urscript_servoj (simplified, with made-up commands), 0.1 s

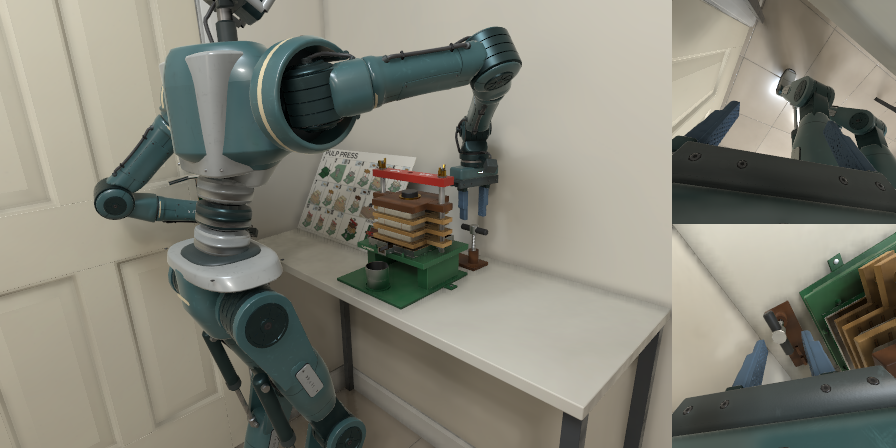R joints 100 28 -128 78 -73 61 150, 538 -202 916, 0 -1 -100, -95 31 0, 46. L joints -49 19 2 124 -159 76 -156, 119 270 716, -3 -11 -99, 29 -95 9, 110. Torso joints 452. Base. Camera -377 -803 1239, 59 75 -30, 77 -63 -7
right: servoj([1.7521, 0.4938, -2.2292, 1.3595, -1.2665, 1.0678, 2.6195])
right: rq_move(149)
left: servoj([-0.8491, 0.3339, 0.0433, 2.1706, -2.7674, 1.3239, -2.7209])
left: rq_move(0)
set_torso([0.452])
set_base([0.000, 0.000, 0.0000])

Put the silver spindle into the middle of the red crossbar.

right: servoj([1.7484, 0.4924, -2.2290, 1.3559, -1.2679, 1.0653, 2.6157])
